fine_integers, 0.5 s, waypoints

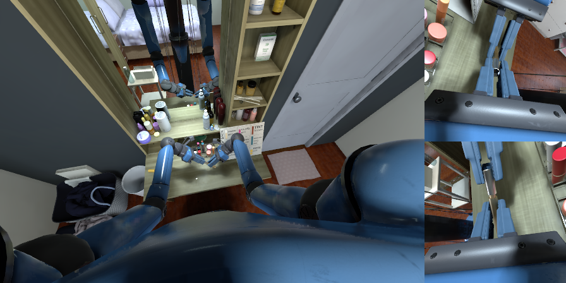R 442 -66 87, -26 75 -61, 92 0 -39, 13. L 456 -19 119, -27 -72 -64, -87 -10 48, 13. Base. Camera 98 -13 893, 52 -10 -85, -19 -98 0
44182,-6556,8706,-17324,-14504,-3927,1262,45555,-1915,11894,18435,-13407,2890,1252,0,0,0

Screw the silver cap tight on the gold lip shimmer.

44391,-6319,8873,-17284,-14519,-3933,0,45582,-1874,11857,22095,-5278,-1263,0,-16,-8,-1
